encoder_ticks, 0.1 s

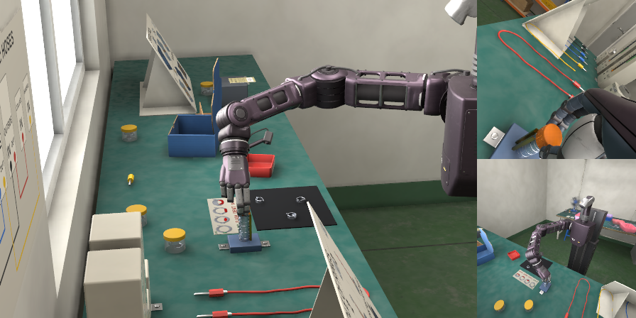R joints 92 12 -99 59 129 -64 -63, 554 60 94, 0 0 -100, -17 99 0, 17, tips 13 24 104, 21 54 105, 7 52 105, -8 36 47, -18 35 43. Torso joints 563. Base. Camera 332 1583 819, 14 -92 -37, -99 -14 -2
3094,2188,921,2716,3510,1325,1329,17,13,24,104,21,54,105,7,52,105,-8,36,47,-18,35,43,563,0,0,2048

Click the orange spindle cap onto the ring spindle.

3099,2192,921,2727,3511,1326,1335,1,15,49,94,18,43,101,5,39,99,-8,36,47,-18,35,43,564,0,0,2048
